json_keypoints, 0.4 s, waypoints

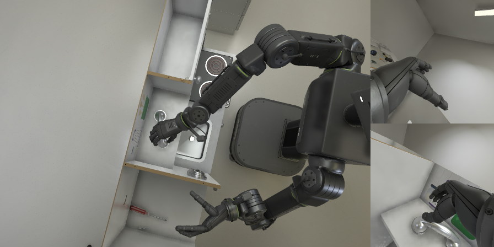R 601 204 272, 17 44 -88, 87 36 35, 38, tips 13 15 105, 18 64 105, 3 65 105, -10 65 102, -23 67 92. L 471 378 479, 98 -18 4, -16 -93 -33, 81, tips 13 10 103, 18 -89 104, 3 -89 105, -11 -90 102, -24 -88 86. Camera 516 221 1211, 2 -11 -99, -97 -23 1
{"right": {"points": [580.3, 150.7, 377.7, 575.8, 193.5, 262.0, 625.6, 214.1, 282.0], "thumb": [12.5, 14.6, 104.7], "index": [17.6, 64.5, 105.3], "middle": [3.4, 64.9, 105.4], "ring": [-10.4, 65.5, 102.3], "little": [-23.3, 66.9, 92.0]}, "left": {"points": [353.0, 399.3, 474.6, 463.0, 330.7, 462.7, 478.9, 424.3, 496.1], "thumb": [12.6, 10.3, 103.3], "index": [17.8, -89.0, 104.3], "middle": [3.3, -89.5, 105.3], "ring": [-10.6, -90.1, 102.1], "little": [-23.6, -87.9, 85.7]}}

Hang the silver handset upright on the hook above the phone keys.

{"right": {"points": [577.7, 146.3, 389.8, 573.6, 184.3, 272.4, 624.1, 205.0, 291.7], "thumb": [12.6, 14.3, 104.7], "index": [17.6, 65.0, 105.7], "middle": [3.4, 64.6, 104.9], "ring": [-10.4, 65.4, 102.3], "little": [-23.3, 66.7, 92.0]}, "left": {"points": [353.0, 399.4, 474.5, 462.9, 330.8, 462.8, 478.8, 424.4, 496.2]}}
